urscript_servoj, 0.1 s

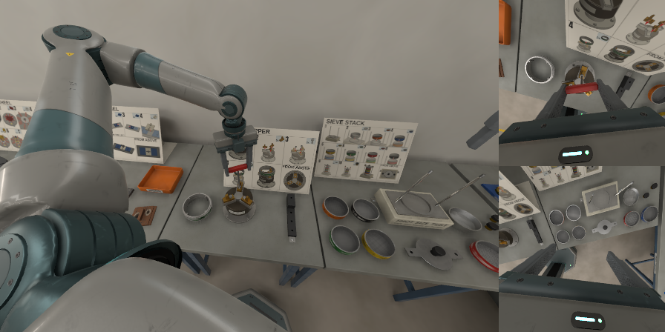R joints 129 45 -108 94 -62 98 -133, 583 -295 474, 0 0 -100, 0 -100 0, 128. L joints 118 55 -123 129 96 -72 118, 470 284 226, 0 0 -100, 76 -65 0, 74. Torso joints 776. Base. Camera 126 40 682, 60 34 -72, 49 -87 0
servoj([2.2529, 0.7783, -1.8857, 1.6384, -1.0884, 1.7158, -2.3224]) # right
rq_move(0) # right
servoj([2.0613, 0.9554, -2.1497, 2.2500, 1.6835, -1.2652, 2.0625]) # left
rq_move(108) # left
set_torso([0.776])
set_base([0.000, 0.000, 0.0000])

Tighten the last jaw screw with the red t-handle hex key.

servoj([2.2511, 0.7786, -1.8863, 1.6397, -1.0897, 1.7138, -2.3220]) # right
servoj([2.0441, 0.9550, -2.1478, 2.2549, 1.6593, -1.2600, 1.7017]) # left
rq_move(128) # left
set_torso([0.777])
set_base([0.000, 0.000, 0.0001])
